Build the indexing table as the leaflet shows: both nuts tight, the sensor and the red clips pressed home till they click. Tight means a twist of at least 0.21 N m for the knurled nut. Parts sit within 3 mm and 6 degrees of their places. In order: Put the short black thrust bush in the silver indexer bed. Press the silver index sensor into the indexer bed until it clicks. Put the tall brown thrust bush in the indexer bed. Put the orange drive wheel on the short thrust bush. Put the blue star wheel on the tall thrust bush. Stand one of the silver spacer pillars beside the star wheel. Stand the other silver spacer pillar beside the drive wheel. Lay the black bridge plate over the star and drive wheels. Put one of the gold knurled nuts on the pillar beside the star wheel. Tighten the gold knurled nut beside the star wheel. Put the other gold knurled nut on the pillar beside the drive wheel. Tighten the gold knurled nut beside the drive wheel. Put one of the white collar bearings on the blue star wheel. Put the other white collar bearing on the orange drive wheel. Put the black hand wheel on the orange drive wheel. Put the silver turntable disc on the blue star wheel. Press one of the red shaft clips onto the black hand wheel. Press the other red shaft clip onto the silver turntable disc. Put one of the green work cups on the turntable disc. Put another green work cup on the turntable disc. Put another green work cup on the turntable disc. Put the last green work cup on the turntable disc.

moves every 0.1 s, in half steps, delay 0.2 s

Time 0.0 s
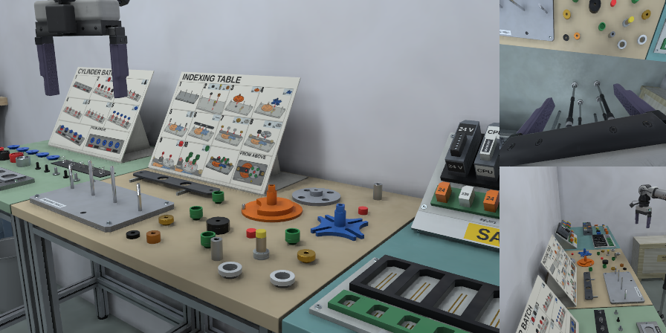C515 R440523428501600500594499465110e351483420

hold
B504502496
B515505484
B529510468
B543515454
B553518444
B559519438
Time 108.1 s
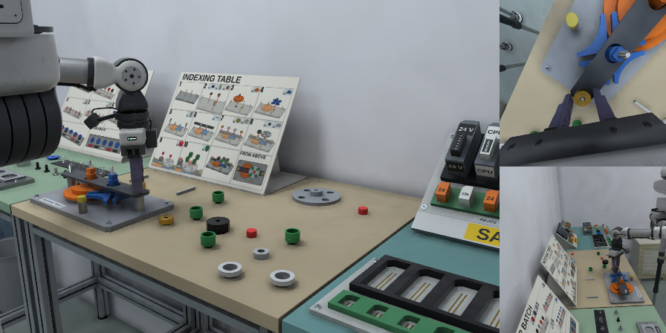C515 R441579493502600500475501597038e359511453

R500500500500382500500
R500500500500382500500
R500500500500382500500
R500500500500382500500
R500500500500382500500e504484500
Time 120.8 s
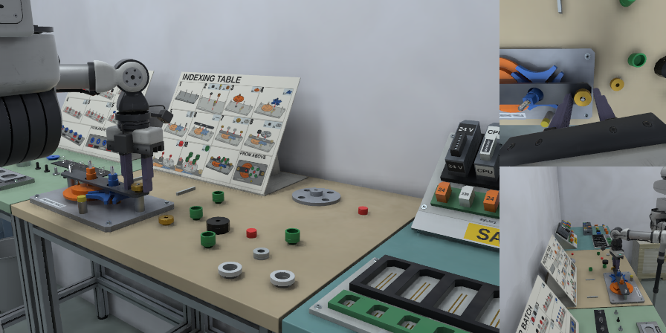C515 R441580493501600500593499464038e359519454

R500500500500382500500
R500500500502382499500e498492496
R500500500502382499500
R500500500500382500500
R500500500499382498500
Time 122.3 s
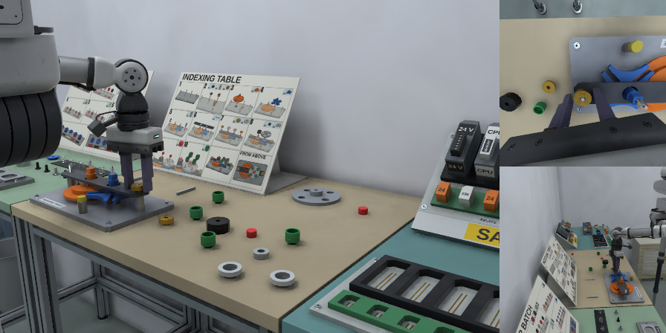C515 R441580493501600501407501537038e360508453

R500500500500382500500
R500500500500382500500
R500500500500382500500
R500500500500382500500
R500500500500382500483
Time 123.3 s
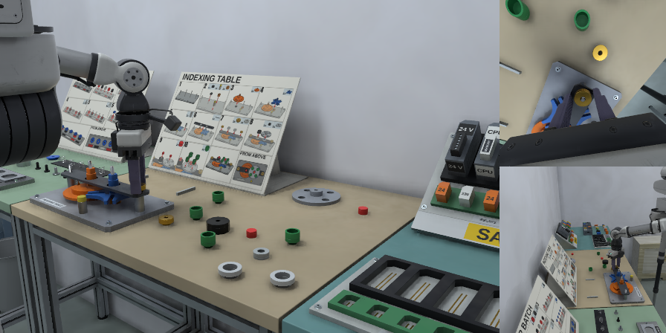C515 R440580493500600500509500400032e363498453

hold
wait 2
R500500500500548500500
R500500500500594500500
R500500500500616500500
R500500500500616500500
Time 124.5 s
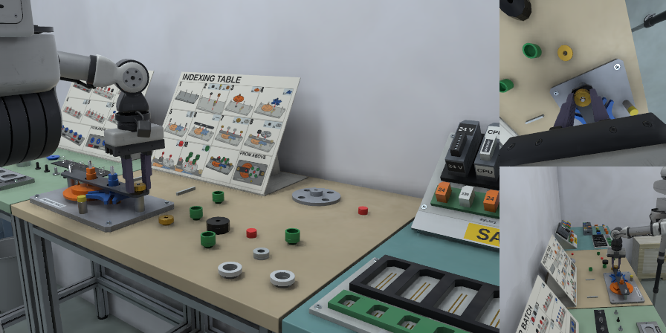C515 R441580493501600501416501445027e361504453

R501500502500620500500
R501500502500618500500
R501500502500618500500
R501500502500618500500
R501500502500618500500
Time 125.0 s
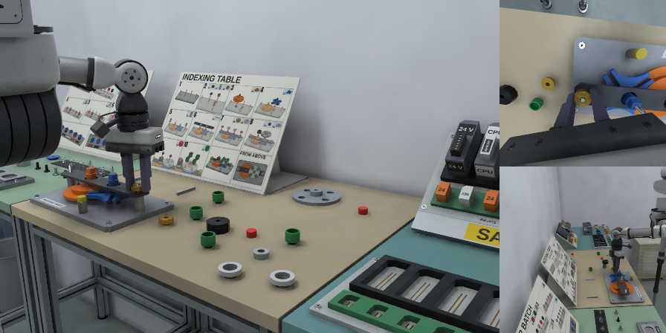C515 R441580493501600501411501545027e359508453

R501500502500618500500e496522502
R501500502500618500500
R501498502500618500500
R501498502500618500500
R500498500500618500500
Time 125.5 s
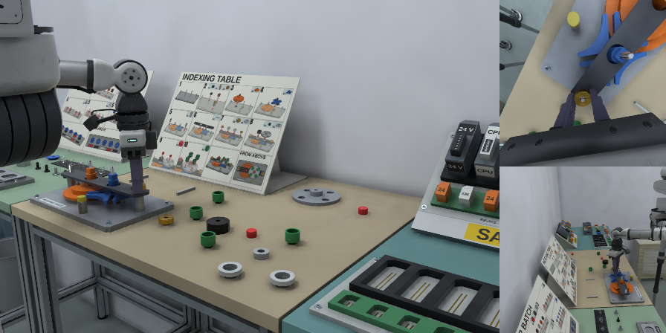C515 R440580493502600500494500600027e359513453

R500498500500618500500
R500498500500618500500
R500498500500620500500
R500498500500620500500
R500498500500618500500
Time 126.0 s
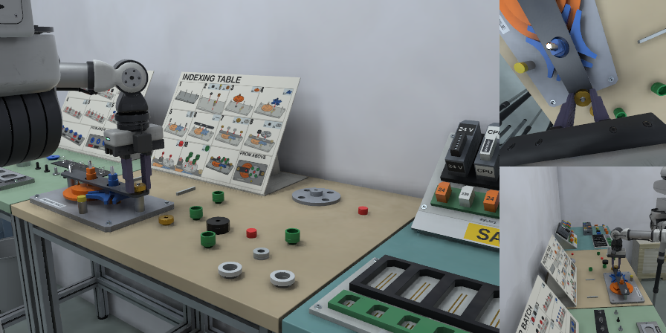C515 R441580493502600500583499556027e359516454

R500498500500618500500
R500498500500618500500
R500498500500618500500
R500498500500612500500
R500500500500486500500
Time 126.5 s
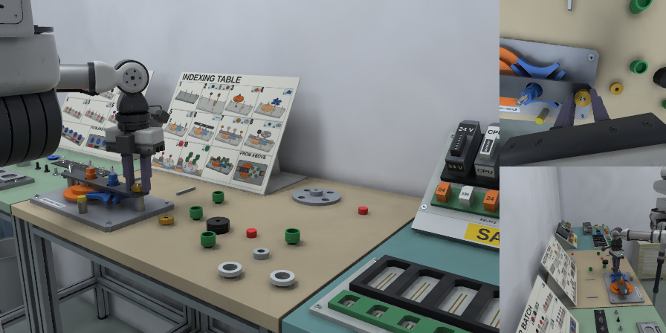C515 R441580493501600499590499457027e359518454

hold
hold
hold
hold
R500500500500512500500
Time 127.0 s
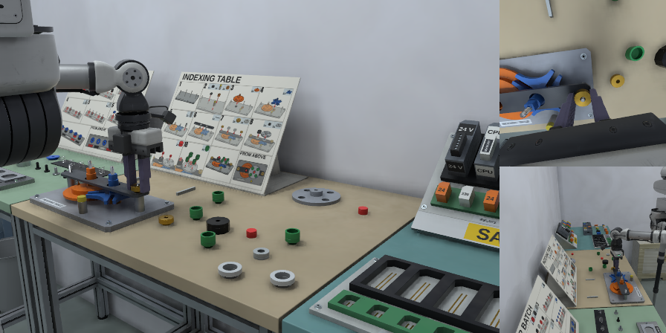C515 R441580493501600500583499444027e359518454

R500500500500522500500
R499500498500528500500
R499500498500528500500
R497500499500520500500
hold
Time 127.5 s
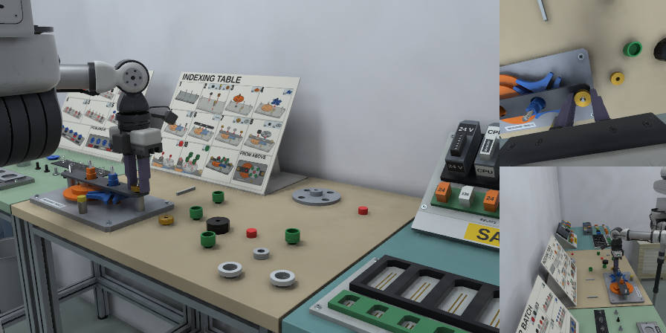C515 R441580493501600500577499436028e359518454

hold
R500500500500502500511
hold
hold
hold
hold
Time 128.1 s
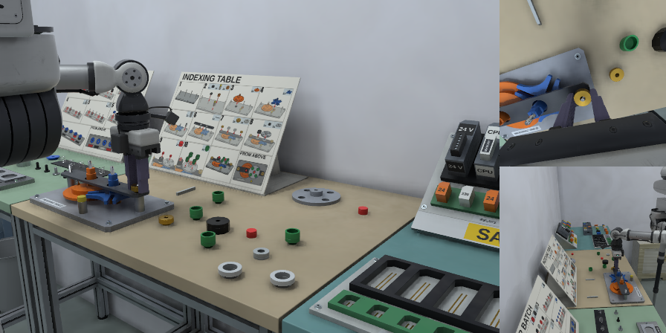C515 R440580493501600500572499430028e359518454

hold
R500498500
R500486500
R502468499
R511448492500494500500
R526442481500488500507
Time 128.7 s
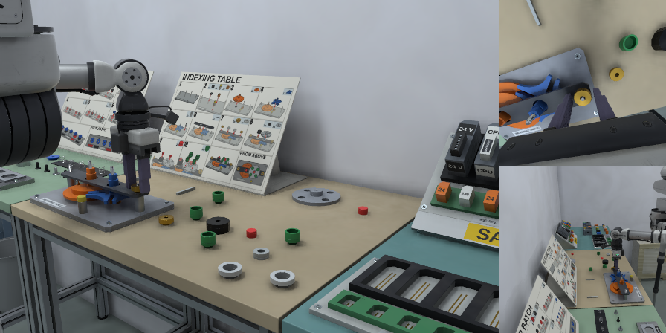C515 R440579493501600500571499430039e359518454

R548466462500480500500
R564502451500474500500
R563540452500470500500
R547564465500470500500
R528570480501470497500
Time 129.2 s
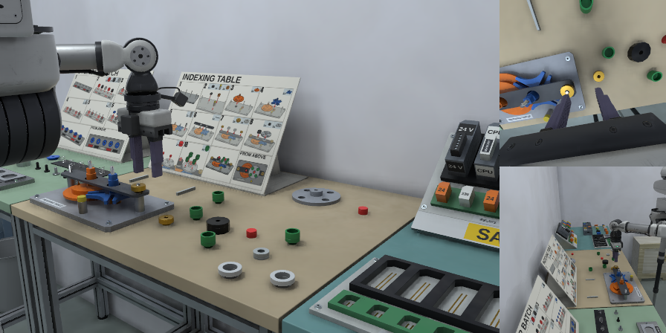C515 R449571486501600500580499440046e363512458

R515562490501472497500
R504546495500478500500
R502530499500484500500
R500514500
hold
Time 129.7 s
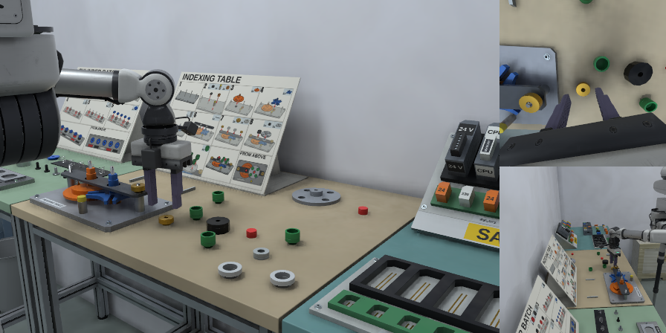C515 R456586481501600500592499461046e367517463

hold
hold
R502508499
R502518499
R502524499
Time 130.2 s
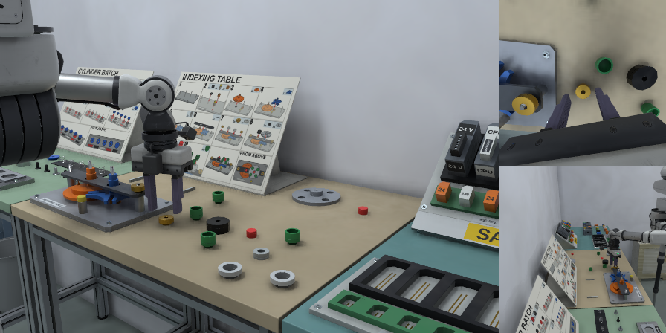C515 R456587481502600500593499464046e367518463

R500524500
R500520500
R500516500
hold
hold
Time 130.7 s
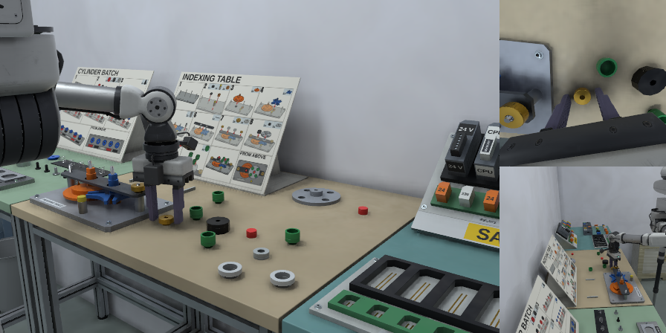C515 R456592481501600500593499464046e368521463

hold
R500500500500500500474
hold
hold
hold
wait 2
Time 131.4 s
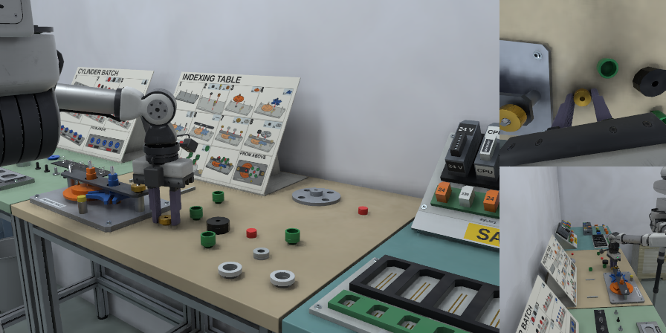C515 R456594481502600500593499464029e368521463

R500500500500500500492
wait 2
R498482501500488500500
R496460500500474500500e497486495
R480434504500458500500e486472483
R460422511500448500500e467460465
R433424516500442500500e452458446
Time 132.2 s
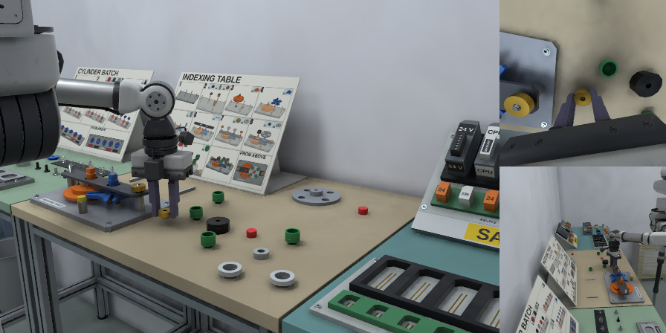C515 R456590481502600500596499472028e367520463

R413440520500440500500e442468432
R400458525500440500500e441482425
R395472528498442501500e445486425
R393480534498442501500
R395484542501440502500
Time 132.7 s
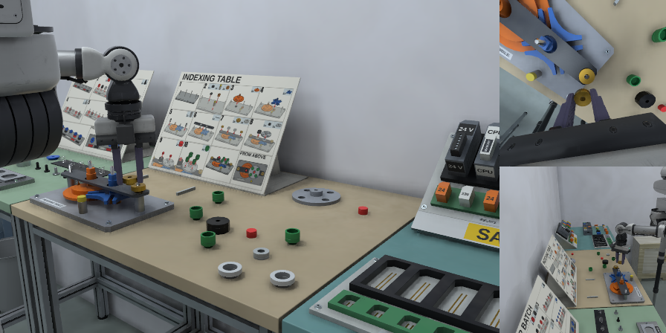C515 R436573486501600501596498527028e355512449

R402484554501440502500
R408484564500442500500
R416484576500442500500
R425484584501440502500
R439484593501440502500
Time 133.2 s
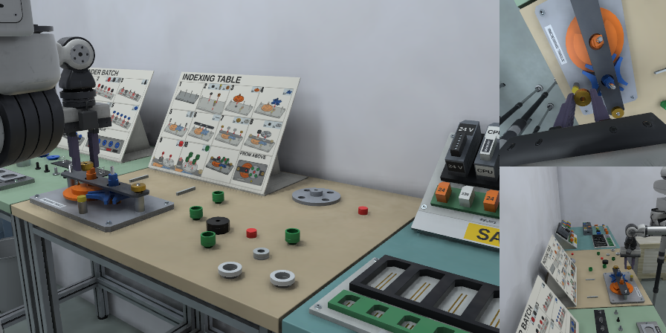C515 R411569499501600500570499571028e347509435

R447488598501442502500
R450494600501442502500
R454504598503442501500
R463520582503440501500
R473534563503444501500
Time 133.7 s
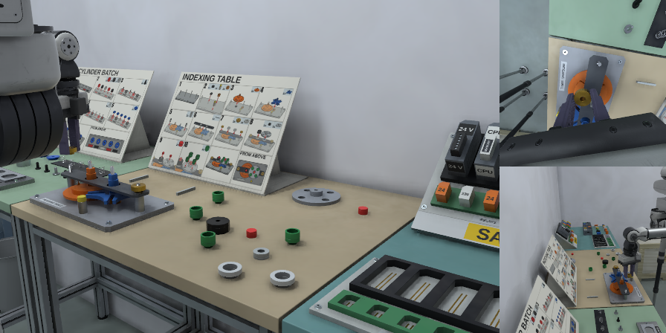C515 R395566524500600500524500597028e352507443

R486538537501456502500
R495532516500468500500
R500518504
R501506502502494499500
hold
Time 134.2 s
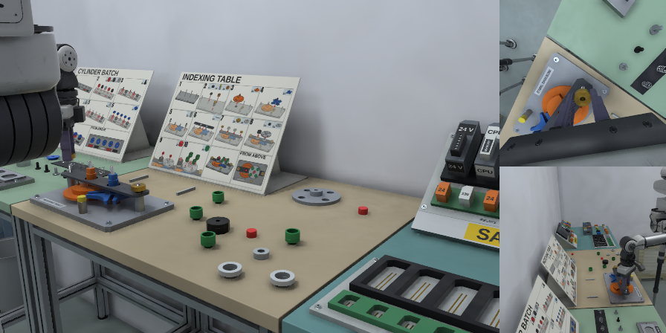C515 R390573535501600500485500599028e357511451

hold
hold
R500504500
R500510500
R502512499
R502512499
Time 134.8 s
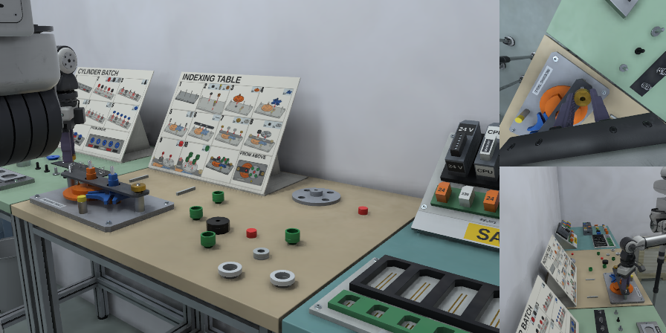C515 R390574535501600501484499599028e357512451

R499510498
R497510499
R497514499
R500500500
hold
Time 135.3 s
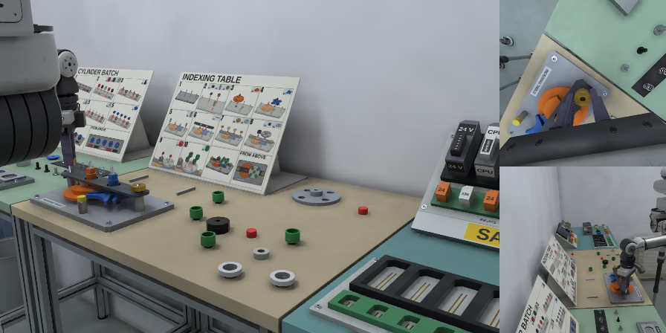C515 R391576535501600501484499599028e356513451

hold
hold
hold
hold
R497500499
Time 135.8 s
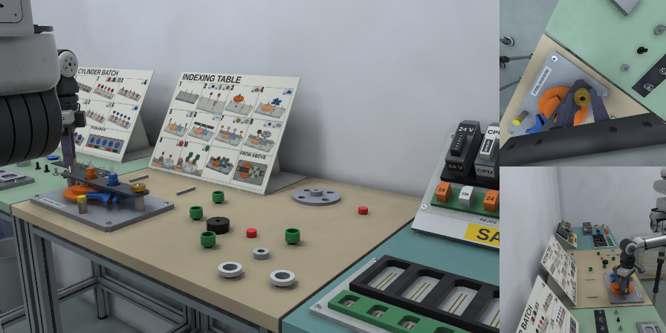C515 R391576535501600501484499599027e356512451

R497502499
hold
R499502498
hold
R502500499
hold
R503500501
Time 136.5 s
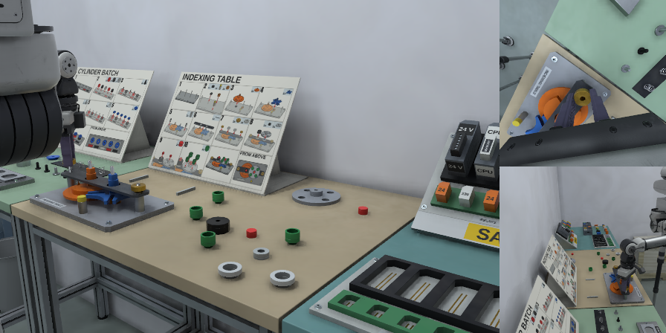C515 R390576535501600501484499599027e356513450

R501500502
R499500503
R498500501
hold
R499502498
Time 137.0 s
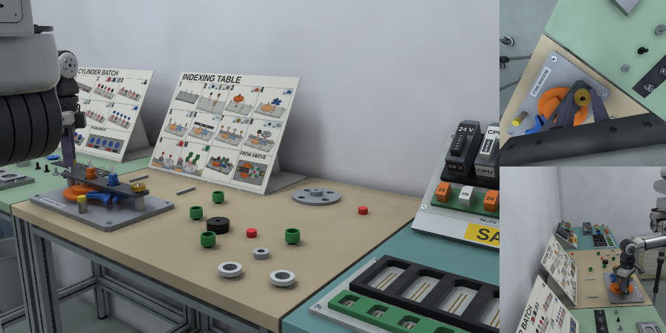C515 R391576535501600501484499599027e357513451

R499506498
R500508500
R500508500
R500508500
R500508500
R500508500
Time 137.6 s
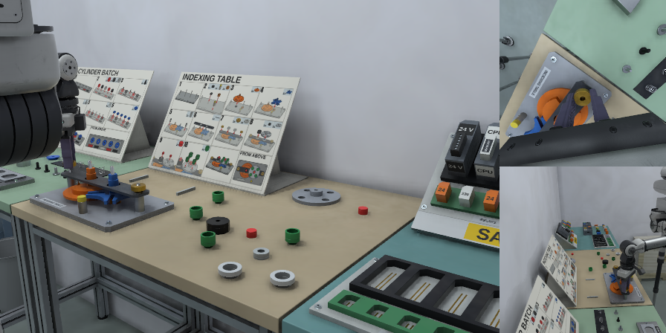C515 R390578535501600501484499599027e356513451

hold
hold
R500502500500544500504
R500502500500588500500
R500502500498612501500
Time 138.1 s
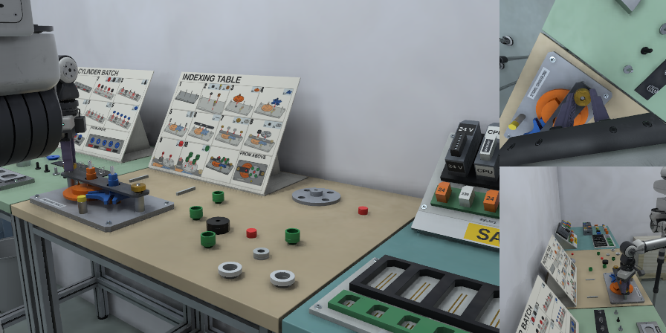C515 R391579535501600501484499599027e356514451

R500502500498614501500
R500502500500614500500
R500502500500614500500
R500502500500614500500
R500502500500612500511
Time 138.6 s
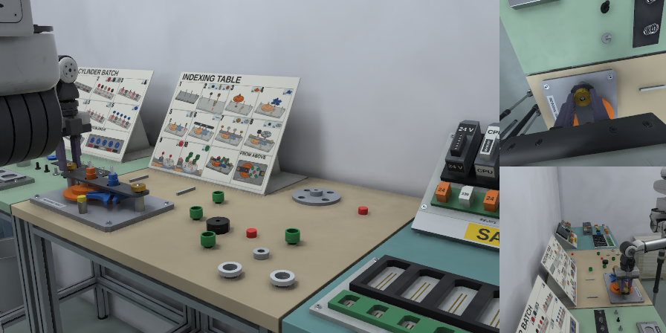C515 R390579535501600500559499581027e356516451

R500502500500612500500
R500500500501606502500
R500500500501570502500
R500500500500528500500
hold
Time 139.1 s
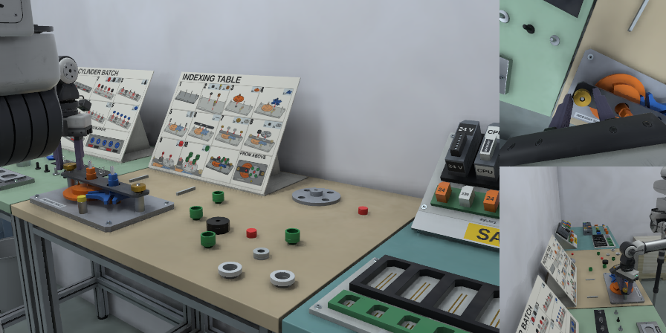C515 R390579535501600501599499486038e356518451

R500500500500500500500
R500500500500492500500
R500500500500454500500
R500500500500410500500
R500500500500386500500
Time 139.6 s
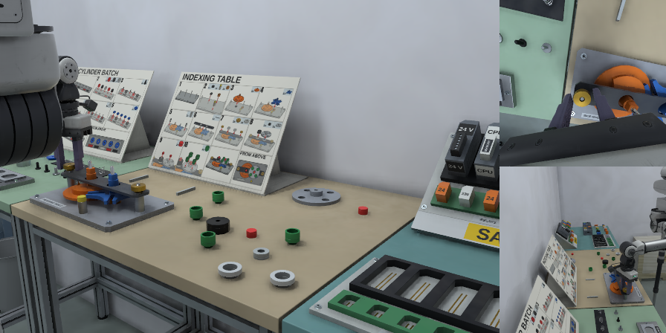C515 R390579535501600501597500475038e356518451

R500500500500382500500
R500500500500382500500
R500500500500382500500
R500500500500382500500
R500500500500382500500
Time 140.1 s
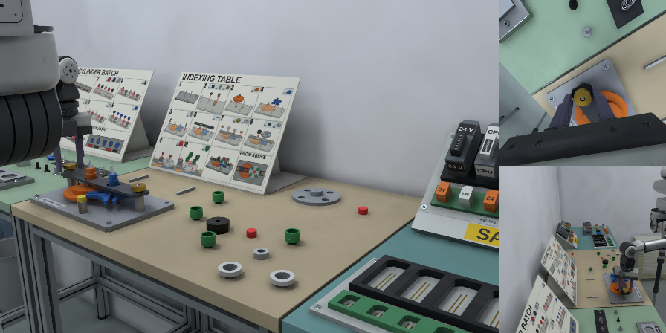C515 R390579535501600500579499562038e356516451

R500500500502382499500
R500500500502380499500
R500500500500380500500
R500498500500382500500
R501498502500382500500e501498502
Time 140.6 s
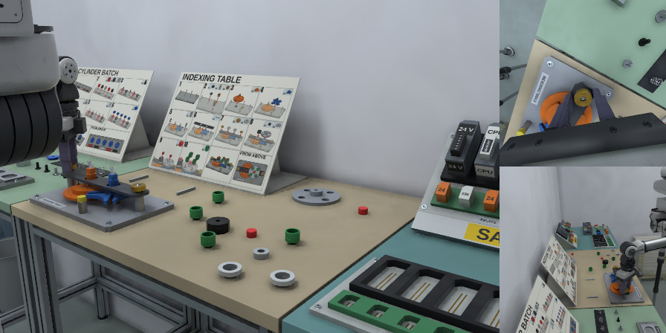C515 R390580535501600501486499599038e356514451

R500500500502382499500
R500502500502382499500
R500500500500382500500
R500500500500382500500
R500500500500382500500
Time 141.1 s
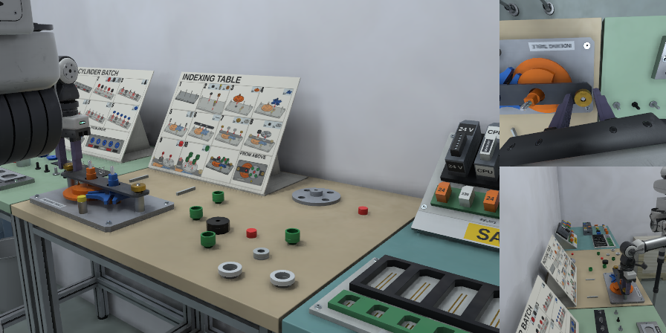C515 R390579535501600501407500538038e356512451

R500500500500380500500
R500500500500380500500
R500500500500382500500
R500498500502382499500
R500500500500382500500
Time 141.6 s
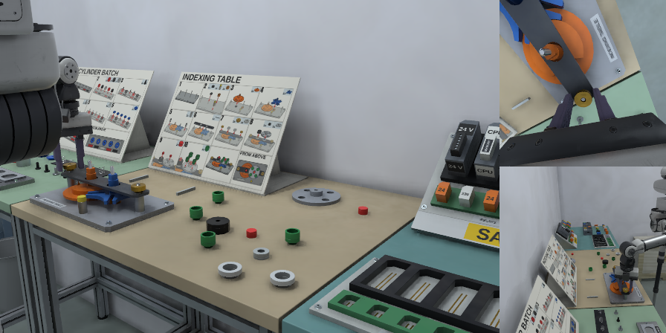C515 R390580535500600501421501438038e358508451

R500500500500382500500
R500500500500382500500
R500500500500382500483
R500500500500382500500
R500500500500388500500
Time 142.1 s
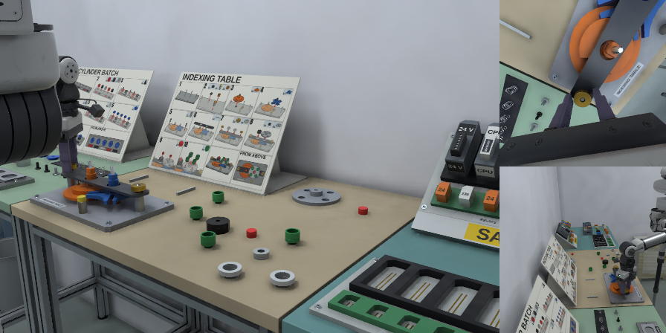C515 R390580535500600501513501401038e359503451

R500500500500428500500
R500500500500470500500
hold
hold
hold
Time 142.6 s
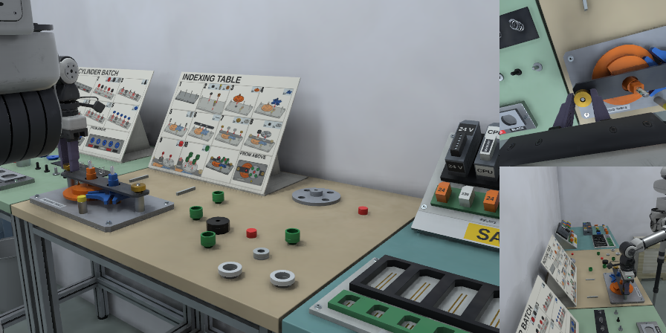C515 R390580535500600500577500436029e361499452

hold
R502500499500548500500
R502500499500594500500
R502500499500616500500
R502500499500618500500
R502500499500620500500
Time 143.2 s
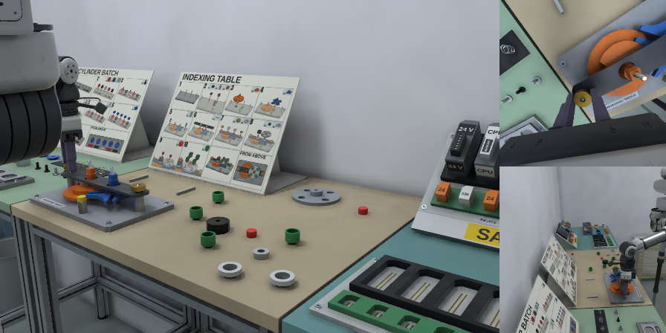C515 R390580535500600501554500416029e360501452

R502500499500620500500
R502500499500620500500
R502498499500620500500
R502498499500620500500
R502498499500620500500
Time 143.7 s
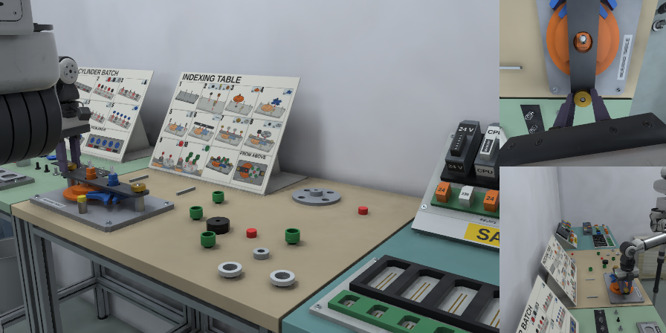C515 R390580535500600501447501415029e358505451

R502498499500620500500
R500498500500620500500
R502498499500620500500
R502498499500618500500
R502498499500618500500
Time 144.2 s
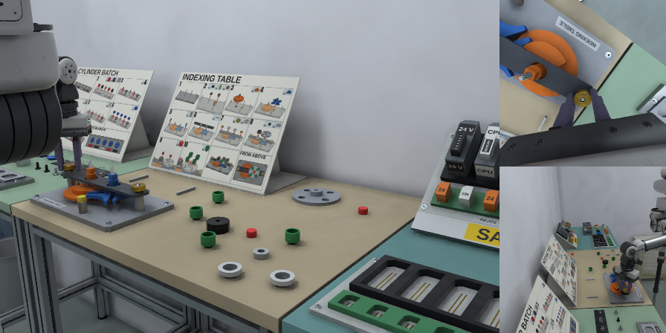C515 R390580535501600501400501504029e357509451

R502498499500618500500
R502498499500620500500
R502498499500620500500
R502498499500618500500
R502498499500618500500
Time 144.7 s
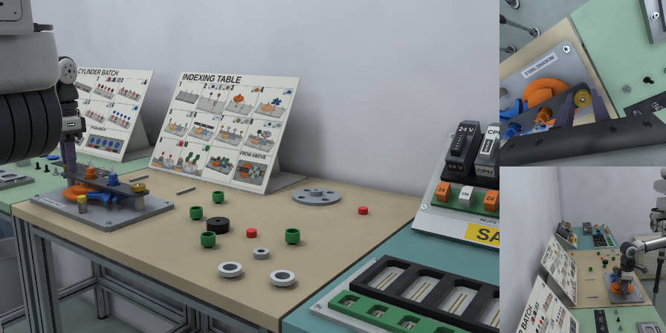C515 R390580535501600501443500582029e356513451

R502498499500618500500
R502498499500620500500
R502498499500620500500
R502498499500618500500
R502498499500618500500
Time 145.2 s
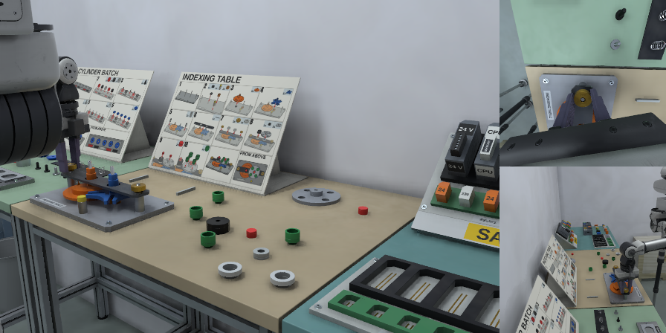C515 R390580535501600500552499586029e356515451

R502498499500618500510
R502498499500618500509
R502498499500612500500
R502498499500574500500
hold
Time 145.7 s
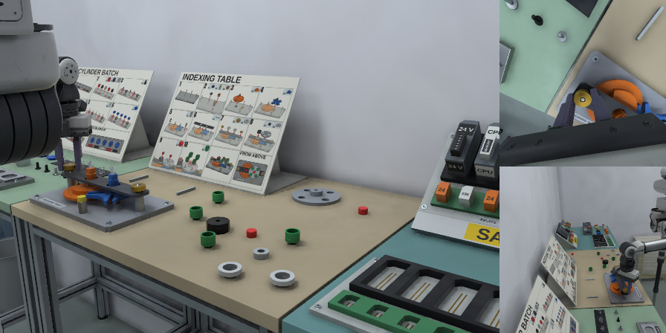C515 R390580535500600500600500500029e356517451

hold
R498500501500500500500
hold
hold
hold
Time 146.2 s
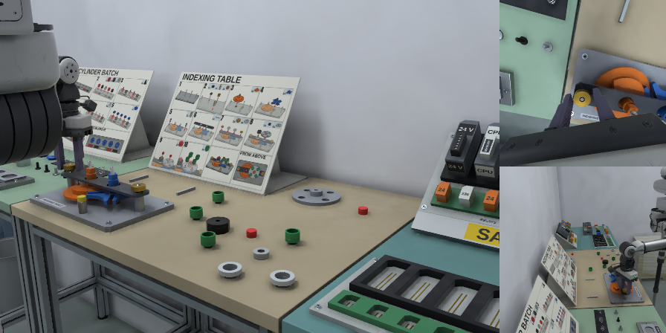C515 R390579535500600500597500477038e356517451

R500500500500454500500
R500500500500408500500e499504498
R500500500500384500500
R500502500500382500500
R500500500500382500500
R500500500502382499500
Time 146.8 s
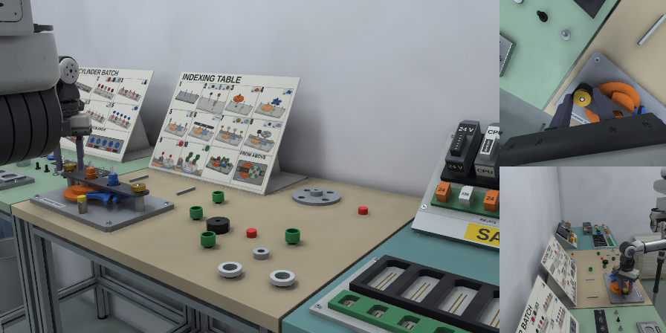C515 R390580535500600500596500528038e356518451

R500500500502382499500
R500500500500382500500
R500500500500382500500
R500500500500382500500
R499500498500382500500
